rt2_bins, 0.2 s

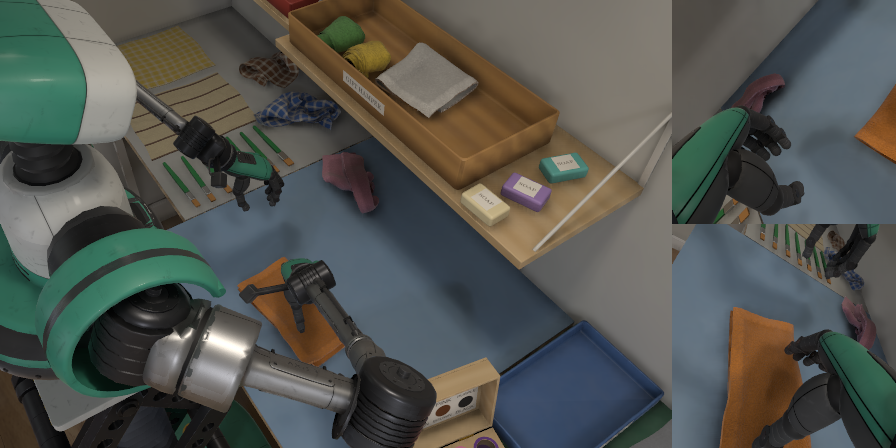R 324 -17 54, 0 0 -100, 37 93 0, 96, tips 15 -12 123, 21 106 124, 4 106 125, -13 106 122, -27 101 104. L 377 208 106, -1 -1 -100, -97 24 1, 40, tips 15 -19 124, 21 -75 125, 4 -75 125, -12 -75 121, -28 -78 109. Base. Camera -26 -653 1092, 38 55 -75, 83 -56 1

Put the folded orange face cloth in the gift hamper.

0 128 128 126 128 130 155 0 128 128 128 128 128 128 128 128 128 128 128 128 128 128 128 128 128 128 128 128 128 148 128 128 128 128 128 128 128 128 128 128 128 128 128 128 128 128 128 128
